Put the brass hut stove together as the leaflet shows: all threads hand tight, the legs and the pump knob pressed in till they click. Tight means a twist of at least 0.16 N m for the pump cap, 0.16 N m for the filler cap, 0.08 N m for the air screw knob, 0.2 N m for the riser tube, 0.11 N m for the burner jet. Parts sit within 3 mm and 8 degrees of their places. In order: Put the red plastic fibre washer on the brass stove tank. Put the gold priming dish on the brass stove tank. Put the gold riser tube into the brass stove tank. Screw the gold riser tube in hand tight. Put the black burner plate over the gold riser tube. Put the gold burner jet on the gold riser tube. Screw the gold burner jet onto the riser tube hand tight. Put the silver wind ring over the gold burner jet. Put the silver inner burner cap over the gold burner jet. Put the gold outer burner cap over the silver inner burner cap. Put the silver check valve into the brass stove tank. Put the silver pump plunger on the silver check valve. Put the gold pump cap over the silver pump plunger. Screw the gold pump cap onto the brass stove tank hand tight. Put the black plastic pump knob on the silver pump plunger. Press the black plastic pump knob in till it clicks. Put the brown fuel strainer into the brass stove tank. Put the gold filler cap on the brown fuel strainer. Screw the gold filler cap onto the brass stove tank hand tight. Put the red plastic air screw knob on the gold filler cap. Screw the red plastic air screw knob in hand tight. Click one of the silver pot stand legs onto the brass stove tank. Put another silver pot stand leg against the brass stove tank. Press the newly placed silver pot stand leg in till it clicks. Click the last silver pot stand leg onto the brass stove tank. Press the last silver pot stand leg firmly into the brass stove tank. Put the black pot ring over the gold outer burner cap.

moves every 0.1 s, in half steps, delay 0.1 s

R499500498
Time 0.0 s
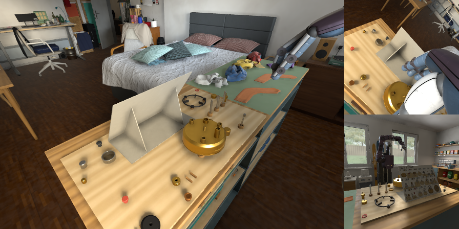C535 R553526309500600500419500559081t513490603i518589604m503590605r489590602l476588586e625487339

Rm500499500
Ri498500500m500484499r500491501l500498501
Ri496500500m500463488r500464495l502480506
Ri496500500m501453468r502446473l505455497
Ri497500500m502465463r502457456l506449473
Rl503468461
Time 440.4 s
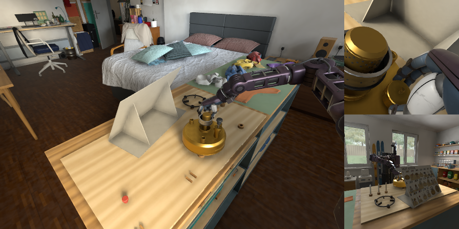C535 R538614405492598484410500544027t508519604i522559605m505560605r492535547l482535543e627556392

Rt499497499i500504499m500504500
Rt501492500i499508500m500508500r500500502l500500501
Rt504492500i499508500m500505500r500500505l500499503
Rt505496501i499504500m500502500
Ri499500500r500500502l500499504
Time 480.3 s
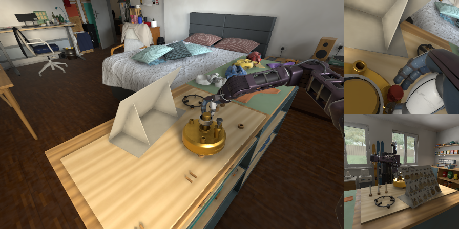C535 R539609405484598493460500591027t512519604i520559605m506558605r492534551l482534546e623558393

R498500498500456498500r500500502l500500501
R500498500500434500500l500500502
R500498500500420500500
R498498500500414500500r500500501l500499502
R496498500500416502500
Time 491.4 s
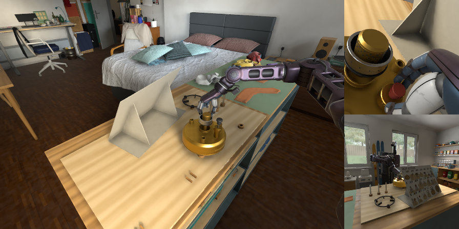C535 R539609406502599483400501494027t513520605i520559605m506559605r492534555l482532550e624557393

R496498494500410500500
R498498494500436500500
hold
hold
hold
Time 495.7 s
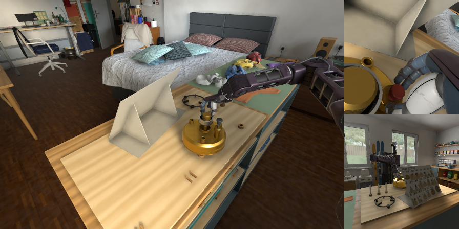C535 R539609405487599489439501580027t513519605i520559605m505559605r492533555l482533549e626555392

R496498500500416502500l500500501
R496496500500418502500
R496498500500414500500
R496500498500408500500
R496500496500400500500
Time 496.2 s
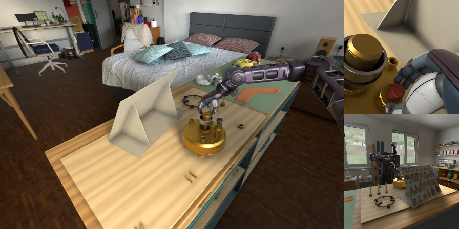C535 R539609406498599483401501516027t513519605i520559605m505559605r492534555l482533550e626555392

R496498496500402502500
R496498494500412500500
R498500494500444500500
R500500496500476498500
hold
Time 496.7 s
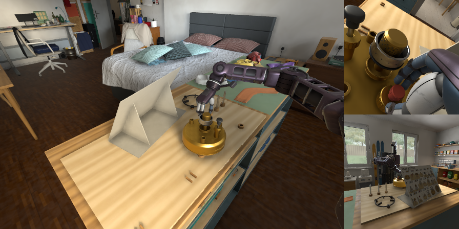C535 R538609405509598485418499443027t513519605i520559605m505559605r492534555l482533550e609566394

hold
Rt500504500i500497500m500497500
Rt500505500i500496500m500495500
Rt500505500i500496500
Rt500505500i500496500m500495500
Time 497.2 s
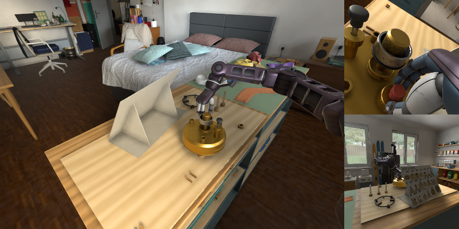C535 R538609405511598486419500441022t513522605i520557605m505556605r492534555l482533550e608566394

Rt500504500i500496500m500496500
Rt500502500i500498500m500499500
Rt500504499m500498499
Rt501509497i499497499m500496498r500500498l500500498
R502498498500502500500t501512496i499495498m500494497l501500498
R502498496500520500500r500500497
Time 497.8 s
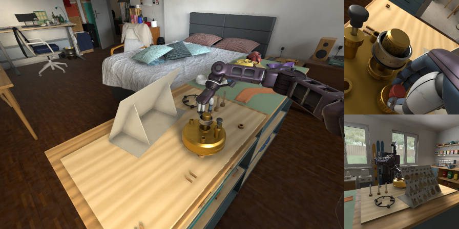C535 R538609405511598486419500441014t513527604i520554605m505553605r492534555l482533549e608566394

R502498496500542500500t501512496i499493498m500492497l501501498
R502498498502572500500r500500498
R504498500502598500500t502514495i499493498r500500498l500500498
R504498498500602502500r500500498l500500498
R502498498500592504500t502513496r500500498e551466488
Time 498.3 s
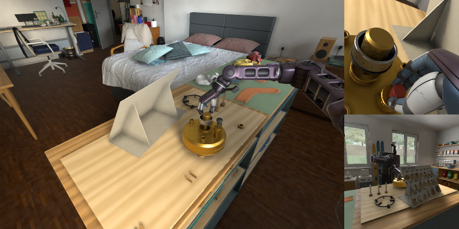C535 R539609405502599483400502497013t512528604i520553605m505552605r492533551l482533546e621559393

R502498498500584502500r500500498l500500498
R502498498500582500500
R502498496500582500500
R500498496500584502500i499492498r500501499l500501499
R500498498502582502500
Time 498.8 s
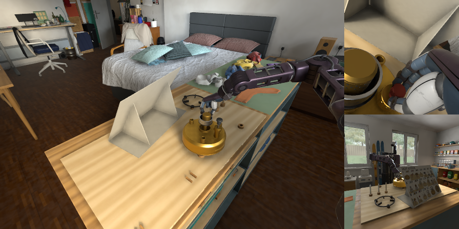C535 R539610405489599487426501567012t513528604i520554605m505552605r492533549l482533544e628553391

R500498498502572502500
R500498498500542502500
R500498500500516500500r499501499l500501500
hold
hold
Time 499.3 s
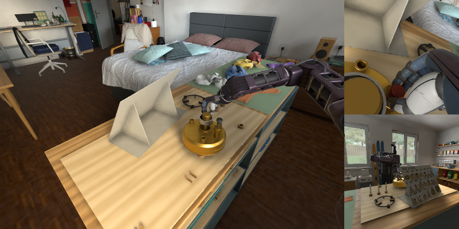C535 R539609405484598493460500592013t513527604i520553605m505552605r492535548l482535543e623557393

Rt501510497i499496498m500496498
Rt500502500i500499500m500499500
Rt500499500i500502500m500502500
Rt500497500i500504500m500504500
Rt500495500i500506500m500507500r500499501l500499501
Rt500494499r500499504l500500502
Rt500496500r500499503l500499503
Rr500500505l501498505
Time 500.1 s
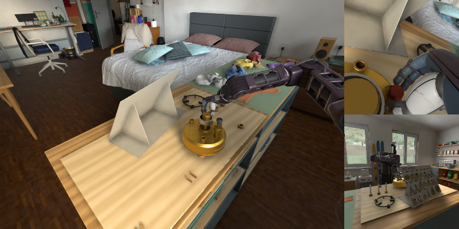C535 R539609405484599493460500592025t513521605i520559605m506558605r491534549l481535544e623558393

R498500496500492500500
R498500498500470500500r500500504l500500502
R500500500500448500500t500501500r500500502l500500502
R500498500500430500500
R500498498500420500500r500500501
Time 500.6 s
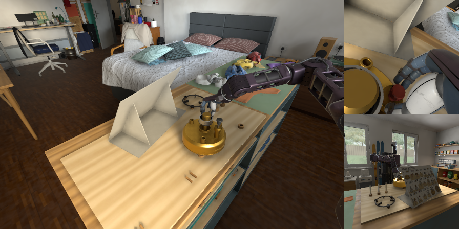C535 R539610405486599490442500582028t513519605i520559605m506559605r491534555l482533549e626555392

R498498500500416500500
R496498500500416500500
R494498500500418502500
R496498500500410502500
R496498498500402500500
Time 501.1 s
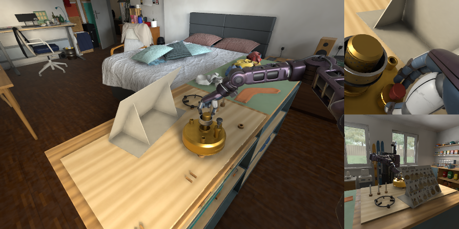C535 R539610405497599483402501521027t513520605i520559605m506559605r491534556l482533550e626555392

R496498496500400500500
R496500494500408500500
R498498494500432500500e434528505
R500498496500468498500
R502498496500492498500
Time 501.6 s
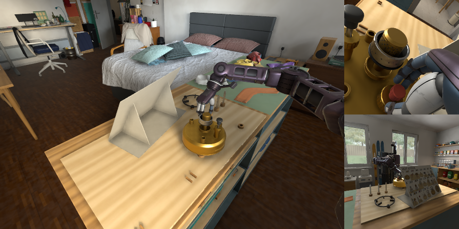C535 R538609405509599485417500445027t513520605i520560605m506559605r491534556l482533550e610565394

hold
R500500498
hold
hold
Rt500505500i500495500m500495500
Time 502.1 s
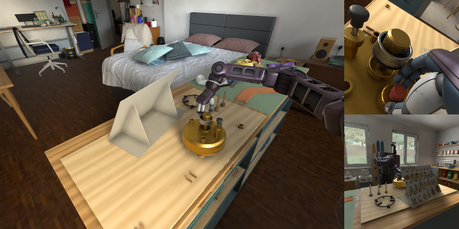C535 R538609405510598486419500442027t513520605i520560605m506559605r491534556l482533550e608566394

hold
Rt499505500i499495500m500494500
Rt499504500i499495500m500495500
Rt500502499i500499499m500498499
Rt501507498i500497499m500497498r500500499l501500499
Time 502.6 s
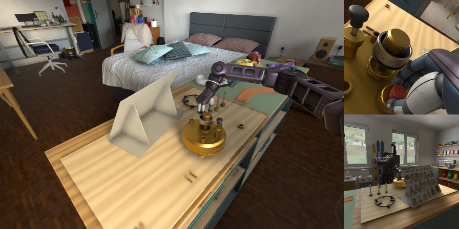C535 R538609405511598486419500442016t512525605i520554606m506553606r491534556l482533550e608566394

Rt501512496i499495498m499495497r500500497l501500498
Rt501514495i499494498m499493497
R500498498500510500500t501513496i499493498l501500498
R498498498500528500500r500500498l500500498
R500498498502550500500r500500498
R500498500502572500500t501510497i499495499m500495498r500500498l500500498
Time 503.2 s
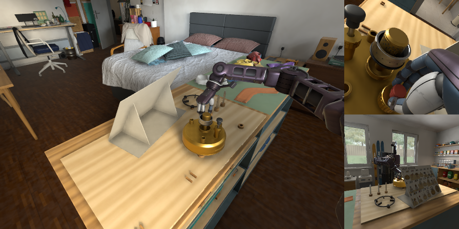C535 R538610405510598485414500449013t513527604i520553605m505552605r491534552l483533547e611565394

R502498500500586502500t500509497i499496499m500496499r500500498
R502498500500592502500t500511497i499495499r500500498l500501498
R502498500500590500500t500512496i499494498m500495498r500501498
R502498500500586500500t501513496m500494497r500501498l500501498
R500498498500580502500i498492498m500493497
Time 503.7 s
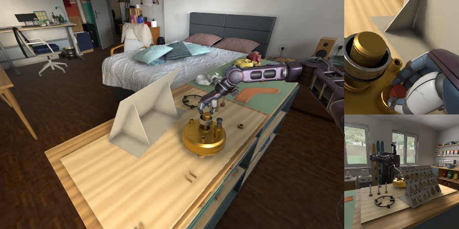C535 R539610405497599483402501522013t513527604i520553605m505553605r492534549l482534544e626555392

R500498498500574502500r500501499l500501499
R500498500500558502500t501513496r500501499
R500498500500532500500
hold
hold
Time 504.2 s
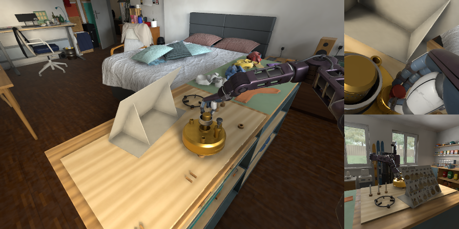C535 R539610405488598487428500570013t512527604i520552605m505552605r492535548l482535543e627554392

Rt501512496i499494498m500495498r500501499
Rt500505499i500498499m500498499
Rt500499500i500501500m500501500r500499500
Rt500497500i500503500m500503500r500499501
Rt500496500i500505500m500505500
Rt500495500i500506500m500506500r500500502l500499502
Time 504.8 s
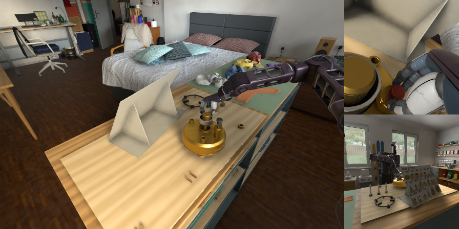C535 R539609405488599487430501571018t512524604i520554605m505554605r492535548l482535543e627554392

Ri500504500m500504500r500499505l501498503
Rl501499504
R498500498500498500500
R498500498500472500500r500500502l500500501
R498500498500438500500r500500502l500500501
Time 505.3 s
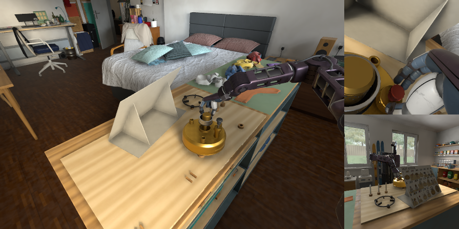C535 R539610405489598487428501569027t512520604i520559605m505559605r492534553l482534547e627554392

R498500500500420500500l500500501
R496498500500416502500r500500502
R496498498500416502500l500500501
R496498498500416502500l500500501
R496498496500416500500l500500501
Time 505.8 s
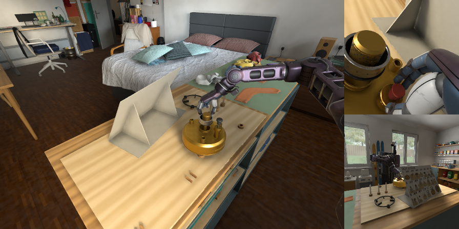C535 R539610406500598482400501505027t512519604i520559605m505559605r492534555l482533548e625556392

R496498496500416500500l500500501
R498498496500442500500
R500500496502476500500l500499501
R502500496502494500500
hold
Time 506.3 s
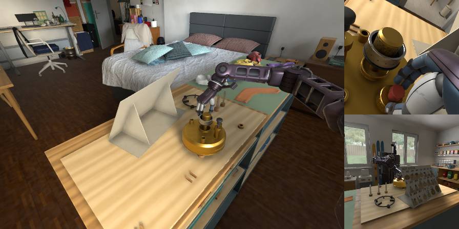C535 R538609405508598484410500456027t512519604i520559605m505559605r492534555l482533550e613564394

hold
Rt500504500i500497500m500497500
Rt500506500i500495500m500496500
R500498498t501512498i499494499m500495499r500500499l501500499
Rt500504500i500495500m500495500r499500500l501500500
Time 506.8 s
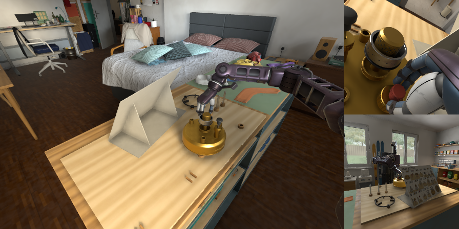C535 R538610405508598484410500456019t512524604i520556605m505556605r492534555l482532550e613564394

Rt500498500i500496500m500496500
Ri500501500m500498500r500500501
Rt501513496i499495498m500496498r500500499l500500499
Rt503525491i498489496m499490495r500500497l500500498
R500498498500502500500t503528488i498487495m499488494
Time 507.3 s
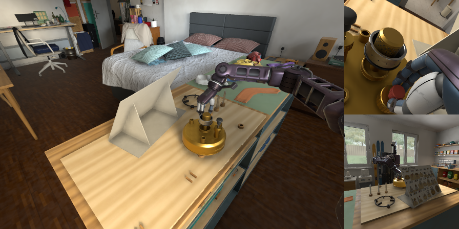C535 R538609405508598484410500456014t513526604i520553605m505552605r491534555l482533550e613564394

R500498498500516500500i498486495m499488494l501500498
R500498496500536500500t503526488i498485495m500488494r500500498l501501498
R500498498502562500500t503528487i498484494m500488494r500500498
R502498498502584500500t504528486m500487494r500500498l500500498
R502498498500590502500t505529486r500500498l500500498
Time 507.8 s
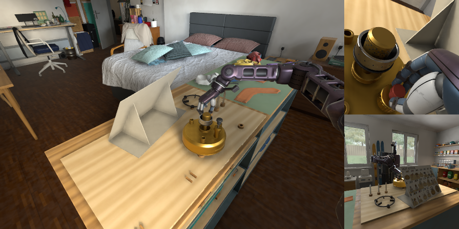C535 R539610405503599483401501489011t511528604i521552605m505551604r491534551l483533546e619560394

R500498500498584502500t507529486m500486493r500500498e537476491
R500498500498580502500
R498498500500574500500t511527487i496485494m500485492r500501498l500501498
R498498500500558500500
R498496502502532502500t515526487m498484491
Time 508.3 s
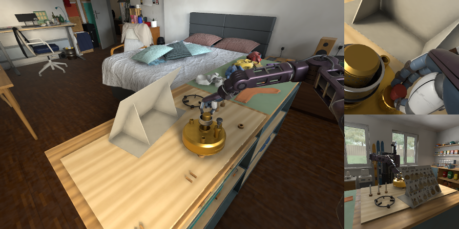C535 R539610405491599485418501557008t505531602i521551605m507552605r492534549l482534544e628554391

hold
Rt517526487i497487494r500501499l500501499
Rt518526488m500486492
Rt519525488i497489496l500501500
Rt519525487i496488495m500488493
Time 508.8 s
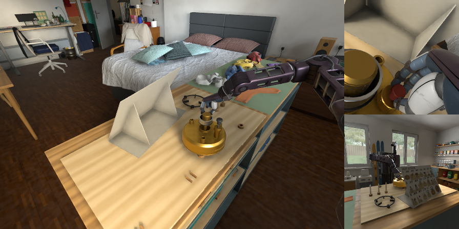C535 R539610405489599487423500564007t506530602i522551605m504550604r492535547l482535542e628553391

Rt518526487
Ri496486494m500489494
Rm501492496
Rt515527486i496484494m501493497
hold
Rt512527486
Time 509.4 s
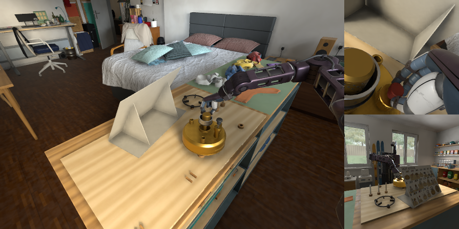C535 R539610406489599487423499564008t510530603i520554605m505547603r492535547l481535543e628553391

Rt514527486
Rt516527486
Rt517527486
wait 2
R494500494498510500500
R494500494498518500500
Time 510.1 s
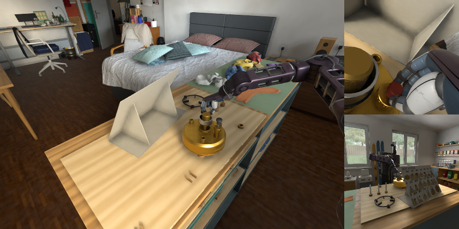C535 R539609406489599487423499564007t512530603i520554606m505544601r492535547l481535543e628553391

R494500494500522498500
R492500495500522498500
Rt512526486
R492500495i498481493
Rt507521488
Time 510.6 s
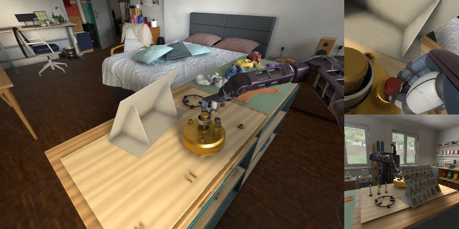C535 R540609406487599489434500575002t516533602i519554606m505541600r492535547l481535543e627554392

hold
Rt506521488
Rt505522488
Rt503515493i498489496
Rt501503499i500497499
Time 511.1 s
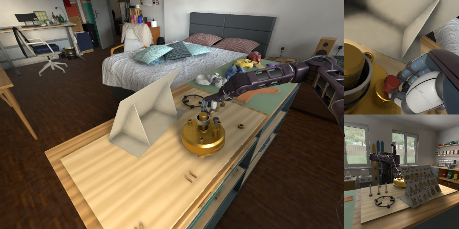C535 R539609406487599489434499575000t518535602i519553605m505541600r492535547l481535543e627554392

Rt501498500i500501500m500502500
Rt501497500i501503500m500504500
Rt501493500i500506500m500509502r500500501l500500501
Rt500488501i500509500m500513504r500500503l500498502
Rt500488501i500506500m501513504r500499503l501497503
